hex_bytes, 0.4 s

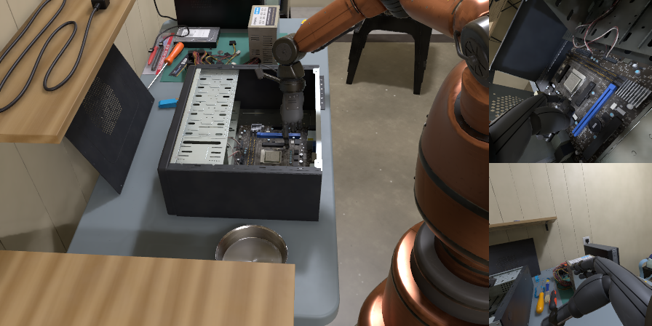R 239 694 1284, -73 44 -52, -64 -17 75, 81, tips 13 -10 103, 18 89 104, 3 90 105, -11 90 102. L 79 864 1027, 11 96 26, 6 -26 96, 0, tips 28 -66 79, 22 -91 102, 4 -34 54, -8 -32 49. Camera 907, -3 69 72, 100 5 0

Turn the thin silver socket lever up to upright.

80180080180080080000080080080080080080080080080080080080088786069F81083E81DFFF8008008008217FD7F6800800800800800800
